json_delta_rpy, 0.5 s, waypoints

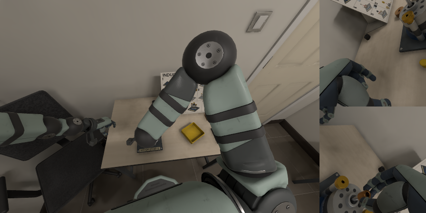R 393 -31 141, 5 2 -100, 100 -9 4, 8, tips 13 27 104, 20 49 106, 5 47 105, -8 36 47. L 463 165 111, 0 1 -100, -67 74 1, 26, tips 13 -13 104, 13 -66 105, 5 -36 62, -8 -34 55. Base. Head -16 51. Camera 127 -20 647, 61 -18 -78, -28 -96 0

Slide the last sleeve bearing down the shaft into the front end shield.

{"right": {"position": {"x": -0.1, "y": -0.5, "z": -4.8}, "grip": 0.00, "thumb": {"thumb_x": 0.3, "thumb_y": 1.3, "thumb_z": -0.6}, "index": {"index_x": 0.4, "index_y": -0.6, "index_z": -0.7}, "middle": {"middle_x": 0.2, "middle_y": -0.3, "middle_z": -0.1}, "ring": {"ring_x": -1.0, "ring_y": 1.0, "ring_z": 0.0}}, "left": {"position": {"x": 0.2, "y": -0.3, "z": -0.2}, "rotation": {"roll": 0.0, "pitch": 0.1, "yaw": 0.1}, "thumb": {"thumb_x": 0.5, "thumb_y": -0.2, "thumb_z": 0.0}, "index": {"index_x": 0.0, "index_y": 0.1, "index_z": 0.0}, "middle": {"middle_x": 0.0, "middle_y": 0.0, "middle_z": 0.1}, "ring": {"ring_x": 0.0, "ring_y": 0.0, "ring_z": -0.1}}}
